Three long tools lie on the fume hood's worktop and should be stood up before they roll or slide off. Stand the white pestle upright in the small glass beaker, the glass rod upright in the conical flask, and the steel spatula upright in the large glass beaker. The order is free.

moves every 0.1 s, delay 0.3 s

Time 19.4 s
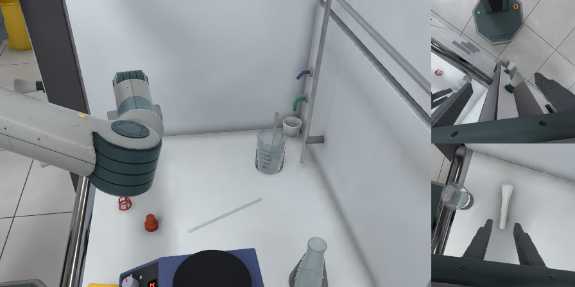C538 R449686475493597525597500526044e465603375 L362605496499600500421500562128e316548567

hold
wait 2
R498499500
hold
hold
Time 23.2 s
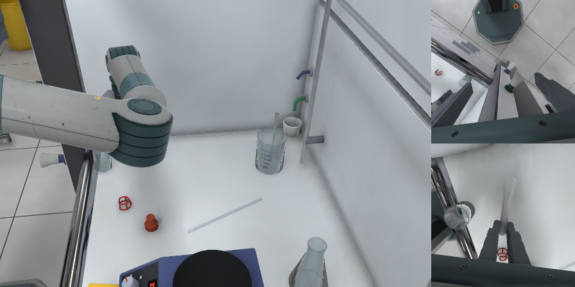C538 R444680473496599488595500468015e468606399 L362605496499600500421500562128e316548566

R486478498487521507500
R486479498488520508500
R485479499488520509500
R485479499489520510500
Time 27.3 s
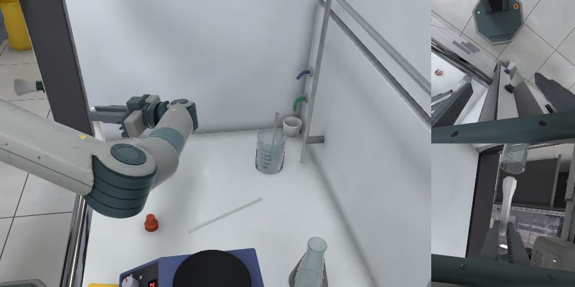C538 R421656480410522538461500408015e462615375 L362605496499600500421500562128e316548567

R497539500
R497537499
R497530500
R497521499
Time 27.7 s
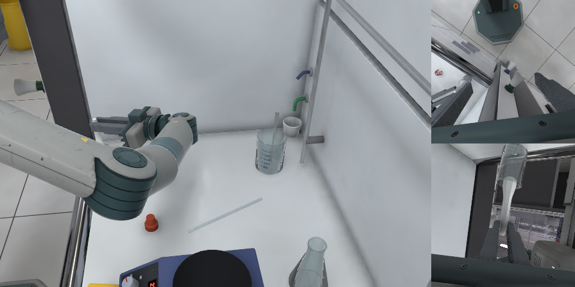C538 R420667480410521538461500408015e461619377 L362605496499600500421500562128e316548567

R498513499
R498507500
R498503500500500499500
R498500500
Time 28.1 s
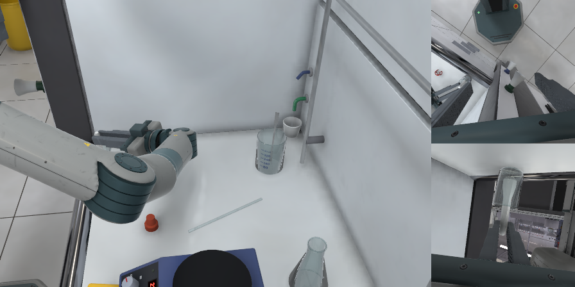C538 R420675479410521538461500408015e460623379 L362605496499600500421500562128e316548567

hold
hold
R498500500500500500521
hold
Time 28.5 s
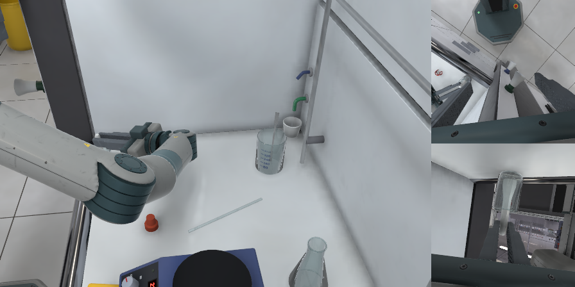C538 R420675479410521538461500408015e460624380 L362605496499600500421500562128e316548567

hold
hold
R499498499
hold
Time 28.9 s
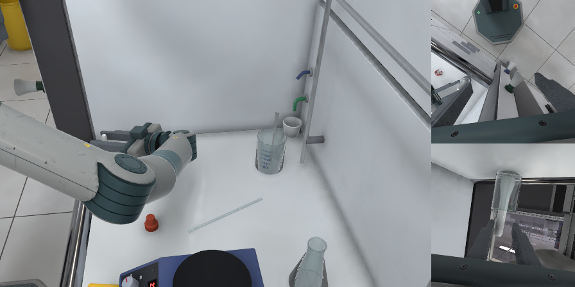C538 R420675480410521538461500408036e459624380 L362605496499600500421500562128e316548567

hold
hold
hold
hold
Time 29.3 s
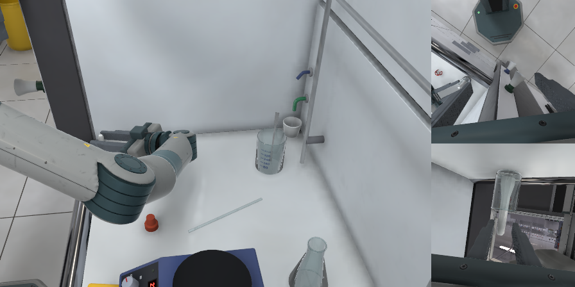C538 R420675479410521538461500408036e460624380 L362605496499600500421500562128e316548567

hold
hold
hold
hold
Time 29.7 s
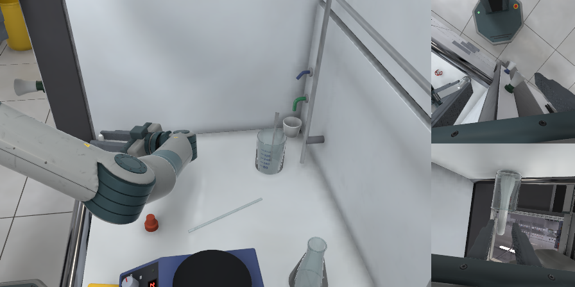C538 R420675479410521538461500408036e460624380 L362605496499600500421500562128e316548567

hold
hold
hold
hold
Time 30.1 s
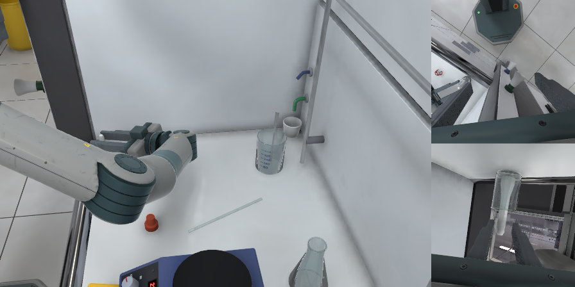C538 R420675479410521538461500408036e460624380 L362605496499600500421500562128e316548567

hold
hold
hold
hold
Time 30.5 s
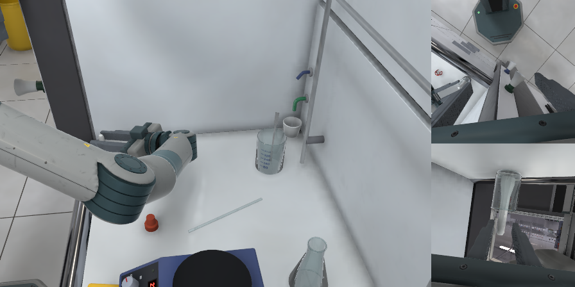C538 R420675479410521538461500408036e460624380 L362605496499600500421500562128e316548567

hold
hold
R505496498499503499500
R514494496498505497500
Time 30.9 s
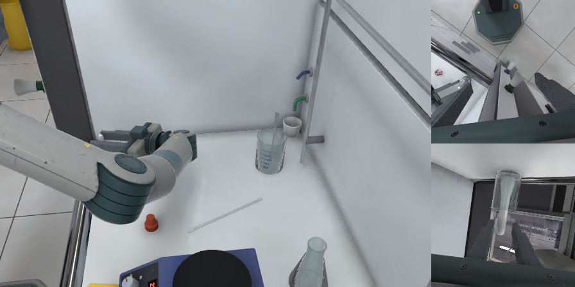C538 R420675479410521538461500408036e460624380 L362605496499600500421500562128e316548567

R527493491497505493500
R539494487495503489500
R551497482493497485500
R559501479492492482500
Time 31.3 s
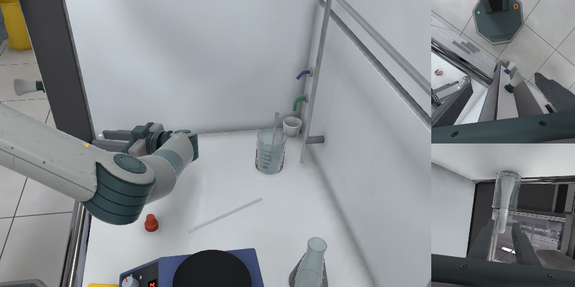C538 R426674478413526542457500410036e460621377 L362605496499600500421500562128e316548567

R564506476492486480500
R566509474492482479500
R566511472493479478500
R567512471494477478500
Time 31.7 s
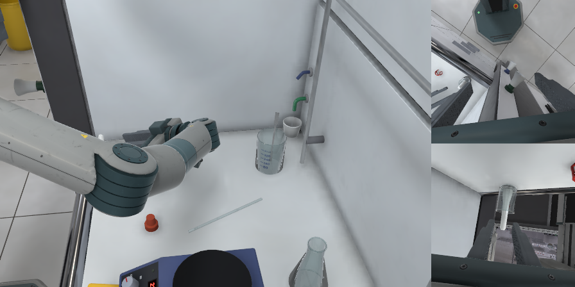C538 R442674472416543534463500407036e463614378 L362605496500600500421500562128e316548567

R567512471496476477500
R567512470497476477500
R567512470499476477500
R568512470499476478500
